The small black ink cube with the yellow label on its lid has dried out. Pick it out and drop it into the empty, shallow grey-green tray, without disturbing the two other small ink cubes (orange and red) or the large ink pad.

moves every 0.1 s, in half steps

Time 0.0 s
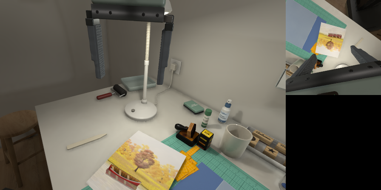C529 R494529322500600500401500513110e470462319

hold
R500502500
R500510500e500510500
R500520500e500520500
R500530500e500530500
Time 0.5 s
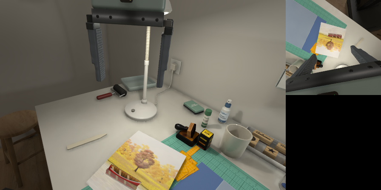C529 R494531322500600500401500513110e470464319

R500538500e500538500
R500548500e500542500
R500556500e500544500
R500558500e500542500
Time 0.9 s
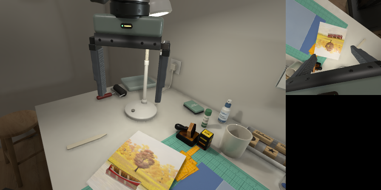C529 R494541322500600500401500513110e470474319

R500556500e500544500
R500556500e500542500
R500556500e500542500
R500554500e500542500
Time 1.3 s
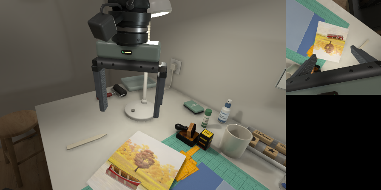C529 R494549322500600500401500513110e470484319

R500558500e500542500
R500558500e500542500
R500556500e500542500
R500556500e500542500
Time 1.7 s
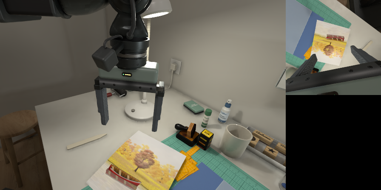C529 R494559322500600500401500513110e470494319

R501556502e500542500
R501554502e500542500
R500556500e500544500
R500556500e500544500
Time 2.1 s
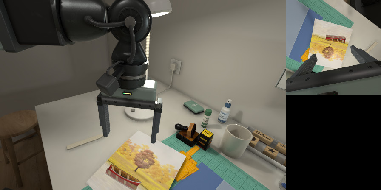C529 R494571322500600500401500513110e470504319

R500554500e500542500
R500556500e500542500
R500554500e500542500
R500550500e500542500
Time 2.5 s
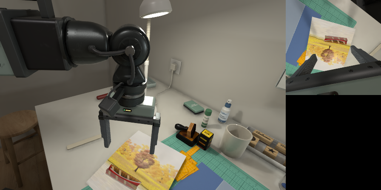C529 R494579322500600500401500513110e470514319

R500542500e500542500
R500528500e500528500
R500512500e500512500
hold
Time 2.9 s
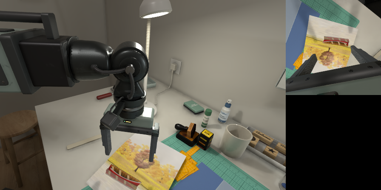C529 R494587322500600500401500513110e470520319

hold
R513498507500494500496
R531500516500488500488
R553500524500482500500
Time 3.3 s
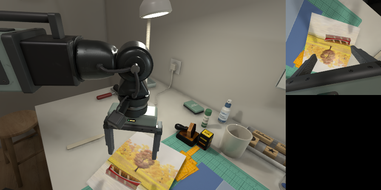C529 R497587323499600500400499508110e473520320

R570500531500474500477
R583500538500468500500
R592500542499466498490
R597500544501466497500
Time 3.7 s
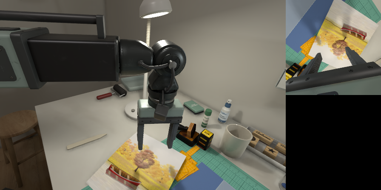C529 R515587331499600499401499486077e491520328

R597500544502464499493
R597500544502464499500
R597500547501464497500
R595500543499466498500
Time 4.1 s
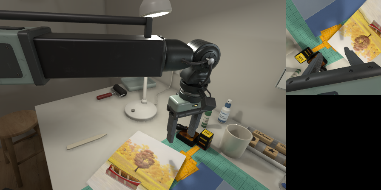C529 R534587340499600500407499462070e513520337

R594500541500466500500
R587500540502468499500
R576500537501472497500
R557500527501478497500
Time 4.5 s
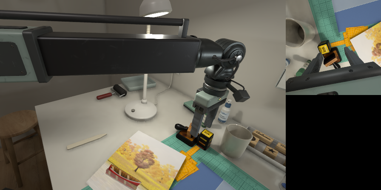C529 R554587350499600500420499440070e532520345

R538500516502486499500
R520498508500494500500
hold
hold
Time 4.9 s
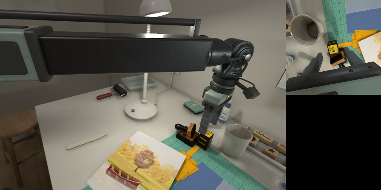C529 R561587353499600500426499433070e538520347

hold
hold
hold
R500506500
R500518500e497520499
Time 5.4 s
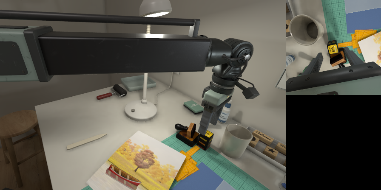C529 R561587353499600500426499433070e537520347

R500534500e497532499
R500544500e497542499
R500542500e497542499
R500532500e497532499
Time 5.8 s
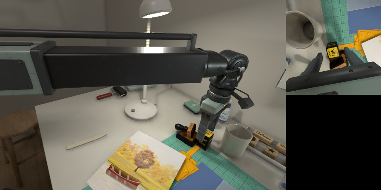C529 R561596353499600500426499433070e537529347

hold
hold
hold
R503500496500500500482
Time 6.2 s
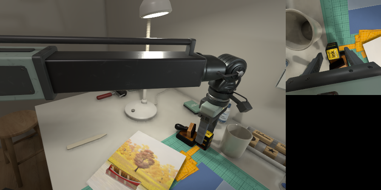C529 R561598353499600500426499433070e537530347

R507500492501500497465
hold
R501498497500502500500
R500500500
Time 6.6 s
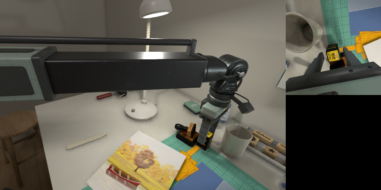C529 R562598352500600500425500433047e538530346

R500500500
hold
hold
R500500500500498500496
hold
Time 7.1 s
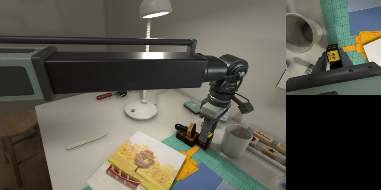C529 R562598352500600500425500434038e538531346

hold
R500494500
R500482500e501482502
R500466500e501468502
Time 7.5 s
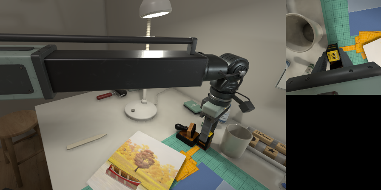C529 R562597352500600500426500433038e538529346

R500458500e501460502
R500462500e501462502
R500478500e500478500
hold
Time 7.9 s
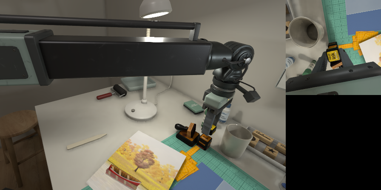C529 R562589352500600500426500433038e538521346

R500500500
hold
hold
R484500504500502500500
R466500509
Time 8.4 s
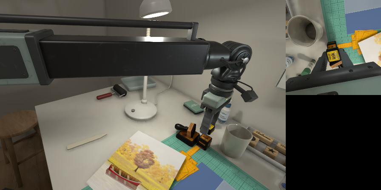C529 R560589352500600500425500434038e536522346

R446500513
R428500517499502503500
R411500524
R404500528500502500500
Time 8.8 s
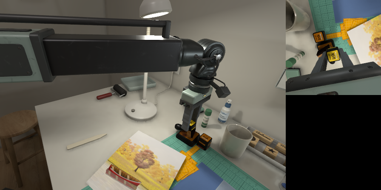C529 R543589357500600500424500435038e521522349

R400500530
R401500531501502502500
R405500534
R405500538501502502500
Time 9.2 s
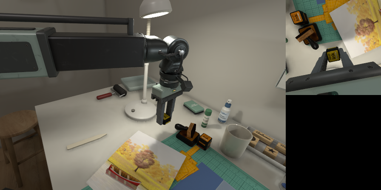C529 R521589364500600500423500436038e500522354

R405500543
R408500548501502502500
R410500552501504502500
R412500557
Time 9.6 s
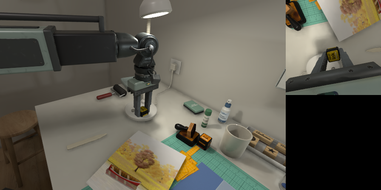C529 R500589374500600500422500438038e480522362

R417500561501502502500
R423500565501502502500
R428500574501502502500
R434500582500502500500
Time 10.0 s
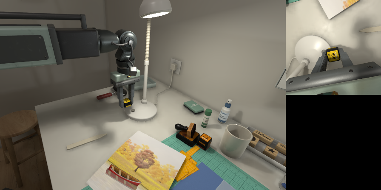C529 R483589390500600500421500439038e464522374

R446500587500504500500
R457500590
R469500595501502502500
R481500602
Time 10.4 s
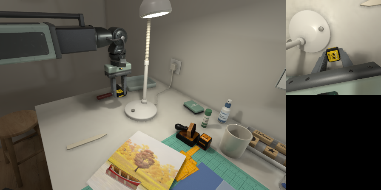C529 R474589410500600499420499440038e455522392

R496500604
R506500603503502501500
R518500599
R526500602
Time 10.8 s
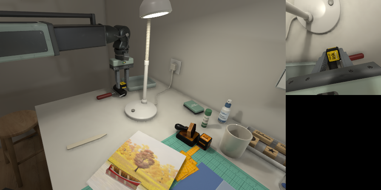C529 R476589433499600499419499441038e458522413

R531500599
R537500596
R540500594
R543500595
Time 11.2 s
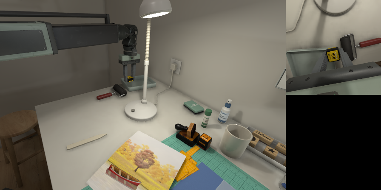C529 R484589455499600499419499441038e467522433

R545500591
R545500590
R544500583
R540500572
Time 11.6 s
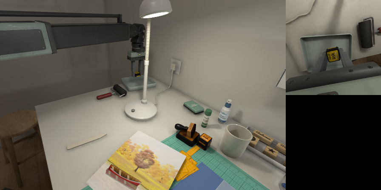C529 R493589472499600499419499441038e478522453

R528500553
R519500535
R509500518
hold
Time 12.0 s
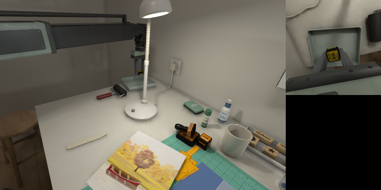C529 R497589481500600500419500441038e482522461

hold
hold
R500510500e500510500
R500526500e500526500
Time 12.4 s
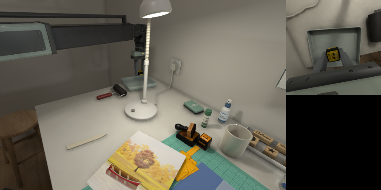C529 R497590481500600500419500441038e482522461

R500542500e500538500
R500550500e500544500
R500556500e500544500
R500554500e500542500
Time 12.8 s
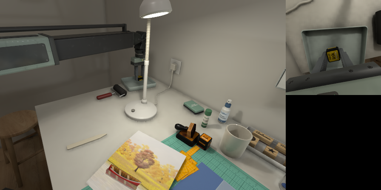C529 R497600481500600500419500441038e482532461

R500552500e500542500
R500542500e500542500
R500524500e500524500
hold
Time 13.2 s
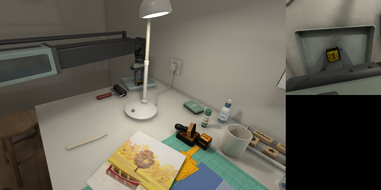C529 R497607481500600500419500441038e482540461

hold
hold
hold
R500500500500502500518
hold
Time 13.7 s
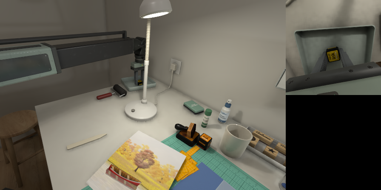C529 R497607481500600500419500442038e482540461

hold
hold
hold
hold
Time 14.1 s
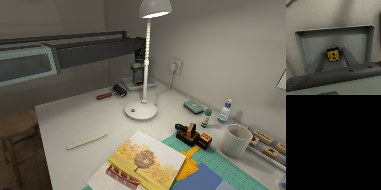C529 R497607481500600500419500442056e482540461

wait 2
R500498500
R500488500e500488500
R500472500e500472500
R500456500e500462500
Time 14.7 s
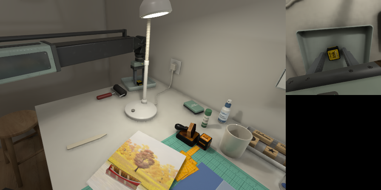C529 R497604481500600500419500442056e482537461

R500446500e500456500
R500444500e497456499
R500442500e497458499
R500444500e499458498
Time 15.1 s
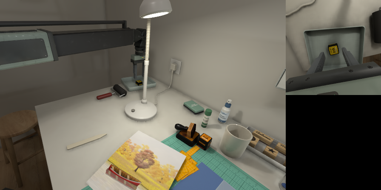C529 R497594481500600500419500442056e482527461

R500444500e499458498
R499444498e499458498
R499452498e499458498
R500464500e500464500
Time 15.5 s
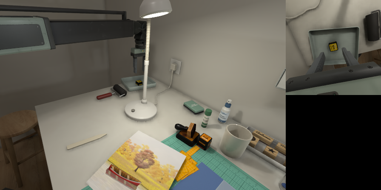C529 R497584481500600500419500442056e482517461

hold
hold
hold
hold
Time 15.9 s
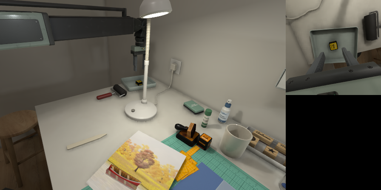C529 R497582481500600500419500442056e482515461

hold
hold
hold
hold
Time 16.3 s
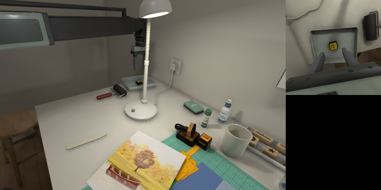C529 R497582481500600500419500442056e482515461

hold
hold
hold
hold
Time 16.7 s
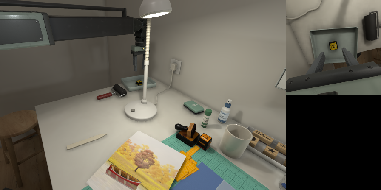C529 R497582481500600500419500442056e482515461

done
